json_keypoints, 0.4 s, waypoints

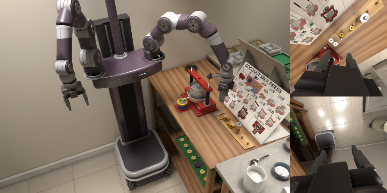R 281 -319 1098, 1 0 -100, -1 -100 0, 78. L 399 470 939, 0 0 -100, 60 -80 0, 50. Base. Camera 1258 -222 1831, -75 20 -63, 33 94 -11
{"right": {"points": [280.5, -319.3, 1218.0, 281.7, -270.0, 1098.0, 281.1, -368.4, 1098.0]}, "left": {"points": [399.6, 469.6, 1058.7, 420.4, 441.8, 938.6, 378.6, 497.8, 938.7]}, "base": [0.0, 0.0, 0.000]}

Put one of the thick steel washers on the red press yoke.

{"right": {"points": [279.2, -317.8, 1218.8, 280.4, -268.5, 1098.8, 279.9, -366.9, 1098.7]}, "left": {"points": [397.9, 470.2, 1058.4, 418.9, 442.4, 938.4, 377.1, 498.4, 938.5]}, "base": [6.6, -4.4, 0.020]}
